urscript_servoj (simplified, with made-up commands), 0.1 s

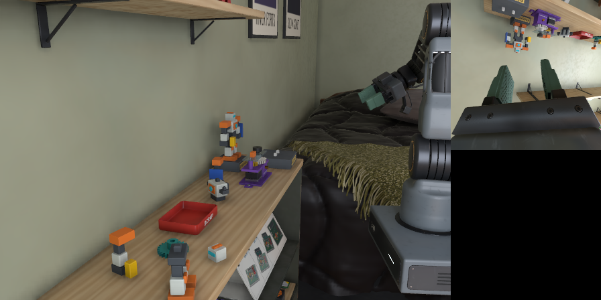R joints 101 5 112 56 89 40, 149 -358 229, 85 8 -51, -25 93 -28, 45. Torso joints 428. Camera 460 1000 414, 10 -96 -25, -99 -10 -2
servoj([1.7624, 0.0851, 1.9589, 0.9703, 1.5481, 0.6995])
rq_move(134)
set_torso([0.428])

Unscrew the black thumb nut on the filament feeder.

servoj([1.5928, 0.0109, 1.9955, 0.9071, 1.4296, 0.7418])
rq_move(153)
